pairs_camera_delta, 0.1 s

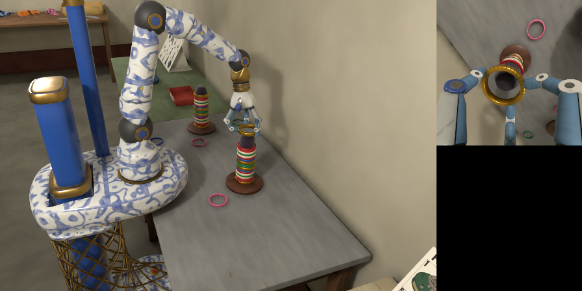R 100 -59 1238, 12 90 41, -73 -20 65, 66, tips 0 -53 151, 28 18 133, -30 20 133. Base. Camera 837, 2 -85 -52

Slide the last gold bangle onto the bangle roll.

position x=-2 y=+17 z=+10 grip=-15 thumb thumb_x=+0 thumb_y=+11 thumb_z=+0 index index_x=-2 index_y=-2 index_z=-1 middle middle_x=+3 middle_y=-5 middle_z=-1
